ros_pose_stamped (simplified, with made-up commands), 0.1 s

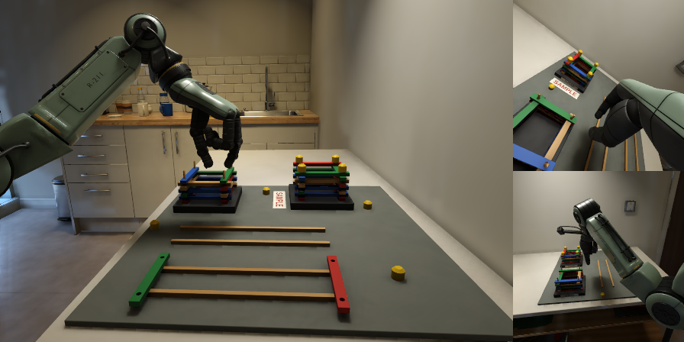R 541 268 137, -1 -1 -100, 99 -14 -1, 10, tips 19 36 149, 21 77 150, 8 52 89, -13 48 80. Base. Camera 605 -366 284, 2 96 -26, 100 -3 -2
pose: {position: {x: 0.5411, y: 0.2683, z: 0.1368}, orientation: {x: 0.756, y: 0.655, z: -0.006, w: 0.001}}
gripper: {position: 0.0097}
thumb: {thumb_x: 0.0191, thumb_y: 0.0358, thumb_z: 0.1486}
index: {index_x: 0.0206, index_y: 0.0768, index_z: 0.1502}
middle: {middle_x: 0.0082, middle_y: 0.0522, middle_z: 0.0891}
ring: {ring_x: -0.0134, ring_y: 0.0481, ring_z: 0.0797}
base: {forward: 0.0000, left: 0.0000, turn_left: 0.000}

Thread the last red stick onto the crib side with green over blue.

pose: {position: {x: 0.5715, y: 0.2273, z: 0.1317}, orientation: {x: 0.756, y: 0.654, z: -0.005, w: 0.004}}
thumb: {thumb_x: 0.0192, thumb_y: 0.0359, thumb_z: 0.1487}
index: {index_x: 0.0204, index_y: 0.0760, index_z: 0.1501}
middle: {middle_x: 0.0082, middle_y: 0.0523, middle_z: 0.0890}
ring: {ring_x: -0.0133, ring_y: 0.0481, ring_z: 0.0799}
base: {forward: -0.0002, left: 0.0000, turn_left: 0.000}
